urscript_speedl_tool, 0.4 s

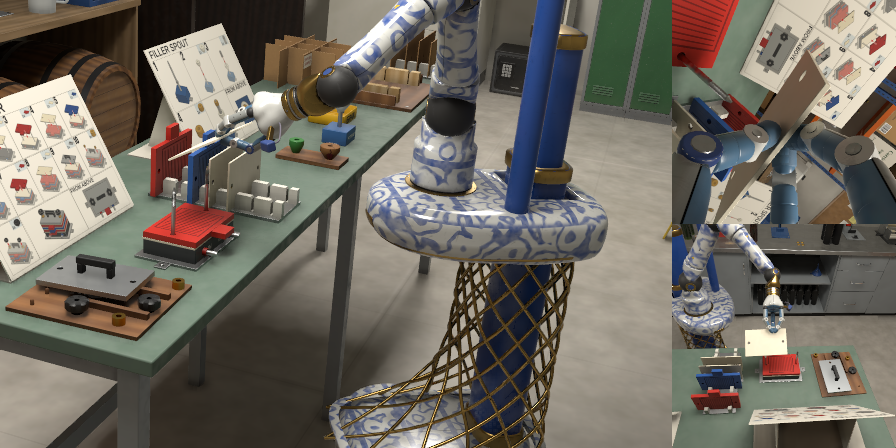R -165 556 1766, -81 51 28, -48 -86 16, 0, tips 0 -11 146, 5 4 145, -6 4 146. Base. Camera 1635, 3 38 93, 100 -8 0

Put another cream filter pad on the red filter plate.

speedl(in_tool([0.123, -0.070, 0.034, -0.69, 0.00, 0.01]), a=5)
rq_move(247)
set_thumb([0.000, 0.000, 0.000])
set_index([0.000, 0.000, 0.000])
set_middle([0.000, 0.000, 0.000])
set_base([0.000, 0.000, 0.000])
